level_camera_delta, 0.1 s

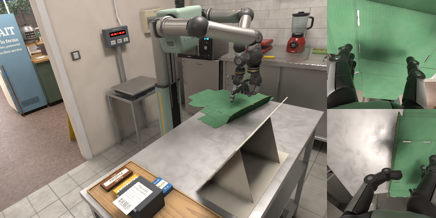R 421 519 1084, 1 100 -1, -64 1 77, 55, tips 0 30 116, 23 102 129, 0 102 129, -23 99 130. L 421 594 1296, 0 100 1, -78 1 -63, 126, tips 0 72 147, 23 -74 147, 0 -73 147, -23 -72 147. Base. Camera 1516, -5 44 90, 99 11 0

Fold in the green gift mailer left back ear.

R500485500500500500499t500500500i500500500m500500500r500501500 L500485500500500500500t500504499i500500500m500499500r500499500 B500500500
